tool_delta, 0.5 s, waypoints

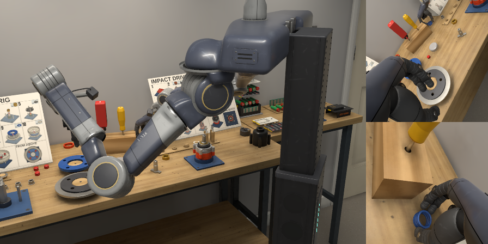R -188 723 1688, 1 100 0, -90 1 43, 31, tips 15 25 125, 24 71 125, 6 70 125, -10 40 66, -21 39 60. L -316 469 1111, 0 100 0, -12 0 -99, 32, tips 15 -24 124, 24 -70 125, 6 -71 125, -9 -40 66, -21 -39 60. Base. Camera 743, -1 36 93, 100 2 0

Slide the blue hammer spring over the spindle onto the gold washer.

R500500500500500500480t500508498i500494499m500495498r500500500l500500499 L500500500500500500499t500500500i500500500m500500500r499500500l500500500 B500500500
